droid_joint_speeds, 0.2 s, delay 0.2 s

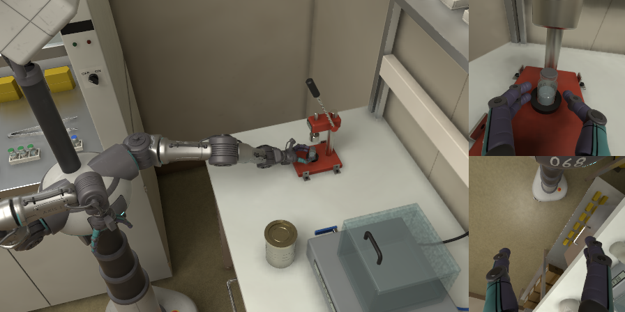R joints 153 22 68 107 -34 -84 -20, 225 -48 294, 0 0 -100, 0 100 0, 83, tips 0 -50 96, 8 49 97, -8 49 97. L joints 89 43 -37 63 11 39 124, 270 672 46, 42 86 -27, 90 -44 0, 37, tips 0 25 96, 8 -23 97, -8 -24 97. Torso joints 384. Camera 901 -242 1200, -51 46 -72, 71 70 -6

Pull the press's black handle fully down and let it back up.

[0.00, 0.00, 0.00, -0.02, 0.01, -0.02, -0.01, 0.00, 0.000, 0.000, 0.000, 0.000, 0.000, 0.000, 0.000, 0.000, 0.000, 0.75, -0.47, -0.54, 1.26, -0.21, 0.53, 0.23, 0.51, 0.000, 0.000, 0.000, 0.000, 0.000, 0.000, 0.000, 0.000, 0.000, -0.005]
